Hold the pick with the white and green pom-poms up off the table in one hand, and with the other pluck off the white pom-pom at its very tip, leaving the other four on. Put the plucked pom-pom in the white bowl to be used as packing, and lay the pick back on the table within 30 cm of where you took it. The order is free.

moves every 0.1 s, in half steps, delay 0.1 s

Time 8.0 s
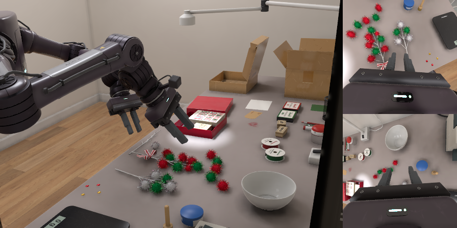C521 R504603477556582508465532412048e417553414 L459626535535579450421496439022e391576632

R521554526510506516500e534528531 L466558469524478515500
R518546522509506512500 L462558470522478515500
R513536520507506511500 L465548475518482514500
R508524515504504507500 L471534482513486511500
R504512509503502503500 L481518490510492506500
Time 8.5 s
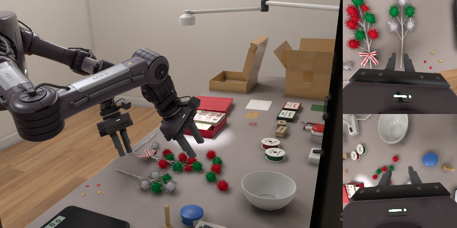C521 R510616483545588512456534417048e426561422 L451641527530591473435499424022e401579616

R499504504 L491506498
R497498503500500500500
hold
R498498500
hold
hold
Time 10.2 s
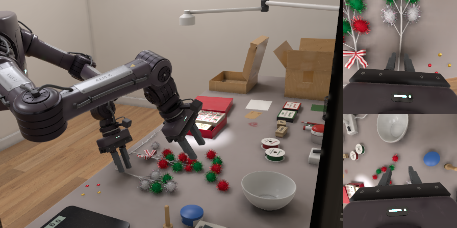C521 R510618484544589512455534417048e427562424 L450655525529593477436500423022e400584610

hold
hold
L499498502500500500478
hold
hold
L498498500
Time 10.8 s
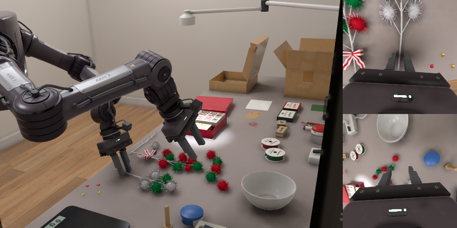C521 R510617484544589512455534417048e427562424 L450657525529593477436500423022e400584611

hold
hold
hold
hold
L498494500
L498474500
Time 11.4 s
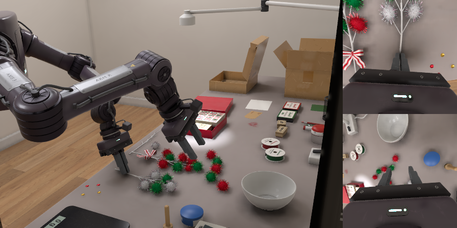C521 R510617484544589512455534417048e427562424 L450657525529593477436500423003e400584610

R497498503 L500452500
R491500513 L509432496498496500500
R483504523 L520424489499490502500
R477508532498498500500 L542430478497484505500
R476512537 L558446467498478507500
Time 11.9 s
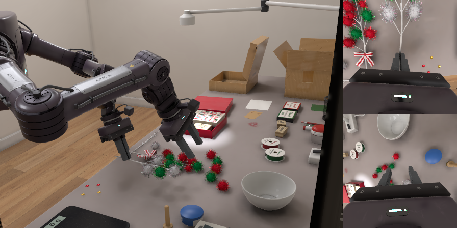C521 R508618487544589512455534417048e427563424 L453641523529593477440499420003e404580609

R479510534 L554462468498480507500e536456444
R483506523498500500500 L540474478499484502500e526460463
R489500513 L518486491
hold
R497496503
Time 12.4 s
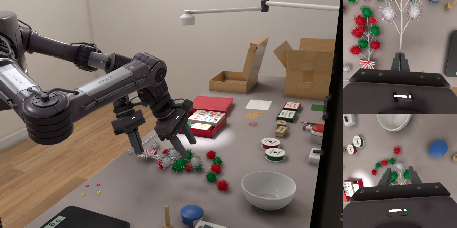C521 R504621493543589512456532416048e429565427 L464634517529594480452495412003e411571597

L498498500
hold
hold
R505516503
R510532508
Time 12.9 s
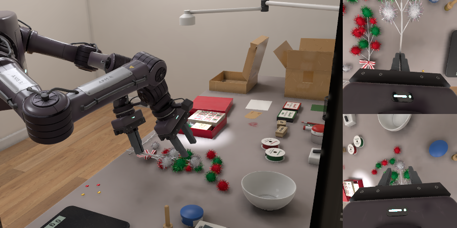C521 R504621493544589512456532416048e429565427 L464634517529594479452495412003e411571597

R515542511
R517544510
R514538507
R508528506
R503512503
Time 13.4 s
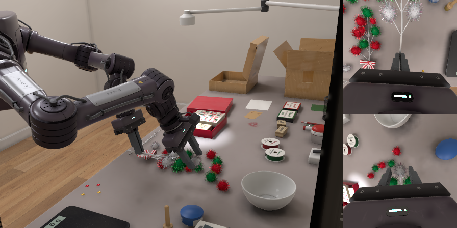C521 R509632495543589511456532416048e430569430 L465634517529594479452495412003e411571597

hold
hold
R498498500500500498460
R498498500500500500460
R496498501500500500460
hold
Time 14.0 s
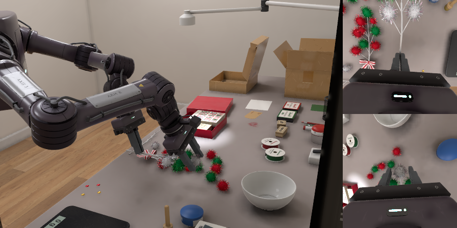C521 R509634495543589511456532416048e430570430 L464634517529594479452495412003e411571597

R498498500500500500460
R498498500500500500472
R500496500
R509496496
R520494489
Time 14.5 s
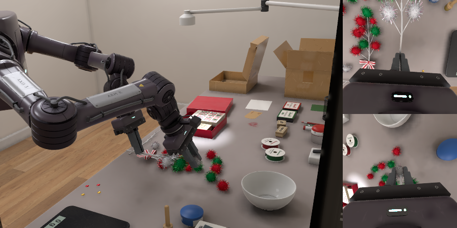C521 R509634495543589512456532416017e430570430 L465634517529594479452495412003e411571597

R525494486
R527492485
R523494486
R520494489
R511496493
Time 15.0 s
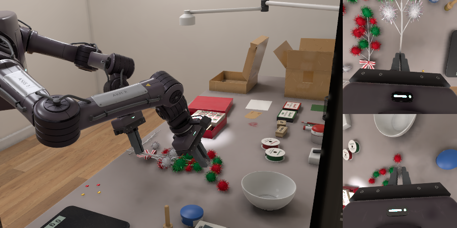C521 R516633492543589512456532416012e432569432 L464634517529594479452496412003e411571597

hold
hold
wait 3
R497496503
hold
hold
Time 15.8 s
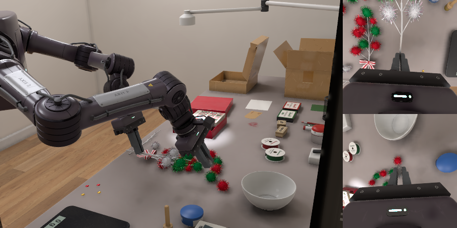C521 R518632491544589512456532416012e432569432 L464634517529594479452495412003e411571597

hold
R515494492495496497500 L489502507500502500500
R535488483490492494500 L480508511500506498500
R554484477486488493500 L469516518501510498500
R569484471481484490500 L462520522503514495500
R578490465477482489500 L454524523503516495500
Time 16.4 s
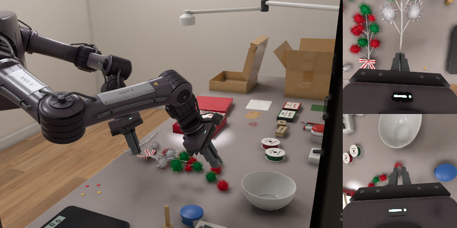C521 R526630487546588508462528412012e435568435 L461636519529593479448497415003e410573601

R579498462476482487500 L452526524503516495500
R575506463478482487500 L458528522501514498500
R570512467481484488500 L467528516501510498500
R554512475484488492500 L482526509
R537508481488492493500 L493520504500502500500
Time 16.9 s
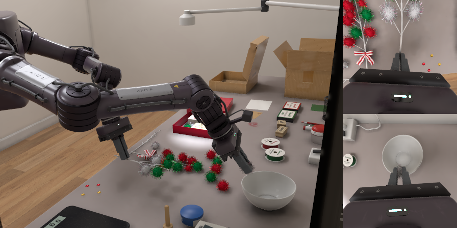C521 R547631478554584499479512403011e442566444 L450644524529593477437501422003e404577611

R516500490495496495500 L499510502
R501498498
hold
hold
hold
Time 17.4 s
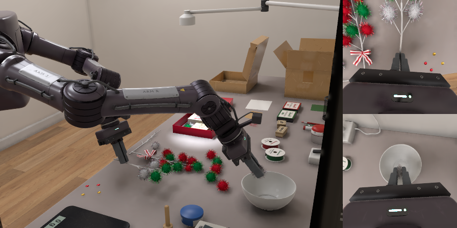C521 R552633475556583497484508402012e443565447 L450647525529593477437501423003e404578611

hold
R500516502 L498510500
R505534503 L498522500
R506546501 L498530500
R506546501 L496530501500500498500
R504544501 L496526501
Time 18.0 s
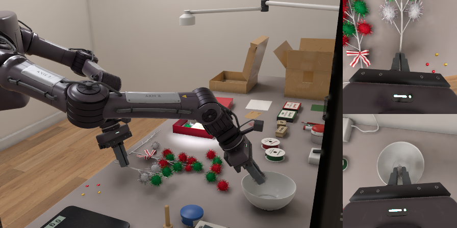C521 R554640475556583497483508402012e444568451 L450651525529593477437501423003e403579611

R504540501 L499518502
R504536501 L499514502
R502530501500500500522 L496510501500500500523
R498514500
L498500500
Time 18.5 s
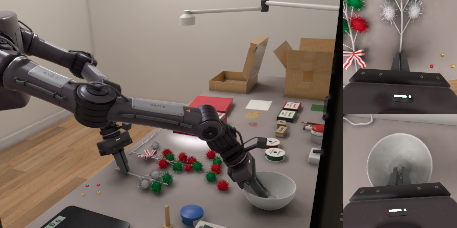C521 R556651475556583497483508402012e446571461 L450656525530593477437501423003e402581611

R494496499
hold
hold
R494492501 L498496500
R494474501 L496484501
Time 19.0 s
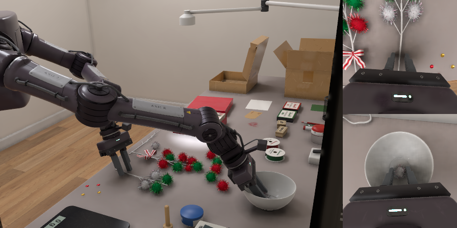C521 R556652475556583497483508402034e446571461 L450657525530593477437501423026e402581611

R492452500 L496468501500500500534
R488428501 L496450507
R482412502500500500527 L491440514
R474408504 L485440522
R468414504 L482446529
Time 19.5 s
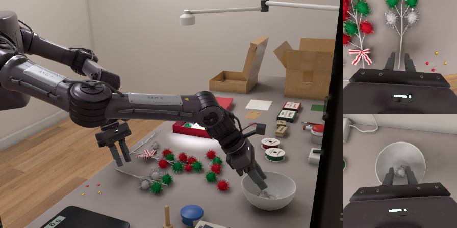C521 R555638475556583497483508402034e445567451 L449647526530593477437501423026e403578613

R470432503 L486460526
R478454501 L490472519e502480516
R488478501
hold
R497498503 L498500500
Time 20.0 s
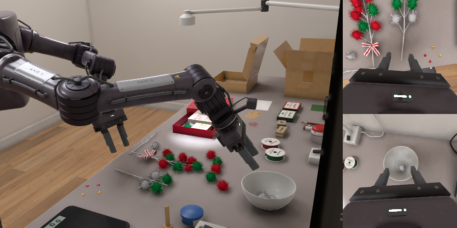C521 R549623475556583497483508402060e442562443 L446637531530593477437501423056e403573618

hold
hold
hold
hold
hold
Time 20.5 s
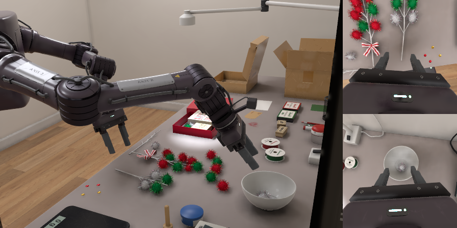C521 R549623476556583497483508402061e442562443 L446638531529593477437501423060e403573618

hold
hold
hold
hold
hold
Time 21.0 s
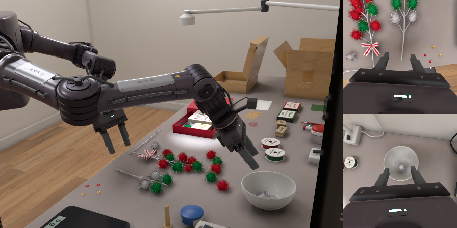C521 R549623475556583497483508402061e442562443 L446638531529593477437501423060e403573618

done
